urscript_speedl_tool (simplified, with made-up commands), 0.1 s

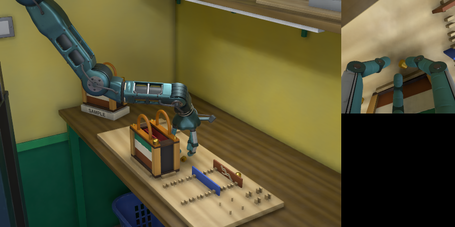R 50 754 1435, -1 100 -2, -48 -2 -88, 33, tips 0 -26 152, 21 12 152, -22 12 152. Base. Camera 813, 0 39 92, 100 1 0

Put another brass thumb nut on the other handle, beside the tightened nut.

speedl(in_tool([-0.006, 0.009, 0.030, -0.04, 0.01, -0.04]), a=5)
rq_move(196)
set_thumb([0.000, 0.000, 0.000])
set_index([0.000, 0.000, 0.000])
set_middle([0.000, 0.000, 0.000])
set_base([0.000, 0.000, 0.00])
